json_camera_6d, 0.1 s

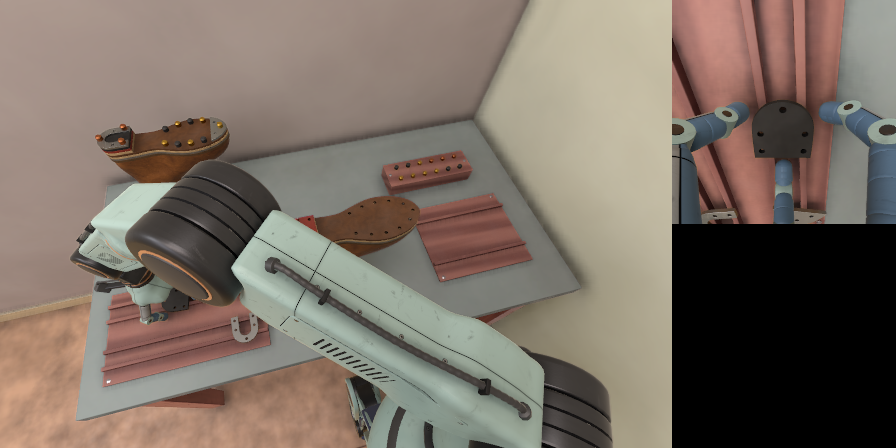R -370 169 741, 0 50 86, 35 -81 47, 70, tips 0 -43 146, 38 22 147, -37 21 147. Base. Head -14 60. Camera 747, 0 -50 -86
{"arm": {"position": [-0.370, 0.169, 0.741], "rotation": [-0.936, -0.305, 0.176, 0.352, -0.808, 0.472], "gripper": 0.070, "thumb": [0.000, -0.043, 0.146], "index": [0.038, 0.022, 0.147], "middle": [-0.037, 0.021, 0.147]}, "base": [0.000, 0.000, 0.000], "head": [-0.246, 1.043]}

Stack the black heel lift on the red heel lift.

{"arm": {"position": [-0.370, 0.169, 0.741], "rotation": [-0.936, -0.305, 0.176, 0.352, -0.808, 0.472], "gripper": 0.061, "thumb": [0.000, -0.038, 0.146], "index": [0.034, 0.019, 0.147], "middle": [-0.034, 0.019, 0.147]}, "base": [0.000, 0.000, 0.000], "head": [-0.246, 1.043]}
